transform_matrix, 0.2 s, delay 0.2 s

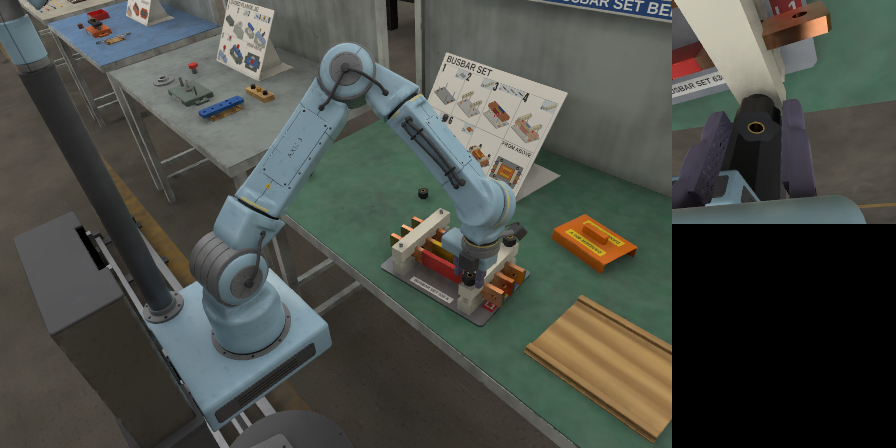R 443 -268 104, 0 0 -100, 2 -100 0, 40. Camera -119 -666 824, 42 65 -63, 78 -62 -12
matrix: 1.000 0.022 -0.003 0.443 0.022 -1.000 0.000 -0.268 -0.003 0.000 -1.000 0.104; gripper: 0.040

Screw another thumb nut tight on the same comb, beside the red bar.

matrix: 0.560 0.829 0.000 0.457 0.829 -0.560 -0.003 -0.261 -0.002 0.001 -1.000 0.105
